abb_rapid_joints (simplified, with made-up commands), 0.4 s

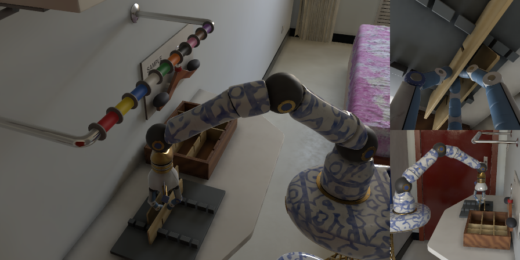R joints -26 46 -20 78 17 59 18, 601 131 65, 1 0 -100, 97 -26 1, 11, tips 0 -14 146, 12 7 147, -11 7 147. Torso joints 530. Base. Camera 413 858 873, 10 -81 -58, -99 -12 -1
MoveAbsJ [-26.2,45.8,-20.4,77.8,16.8,58.9,18.0], v10, fine, tool0;
g_MoveTo 10.7;
Set_thumb [0.0,-13.6,146.4];
Set_index [11.7,6.6,146.7];
Set_middle [-11.3,6.5,146.8];
Set_torso [530.4];
Set_base [0.0,0.0,0.0];

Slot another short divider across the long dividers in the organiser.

g_MoveTo 4.9;
Set_thumb [0.0,-14.0,146.7];
Set_index [5.0,2.9,146.2];
Set_middle [-10.2,6.0,146.1];
Set_base [-0.2,0.2,0.0];
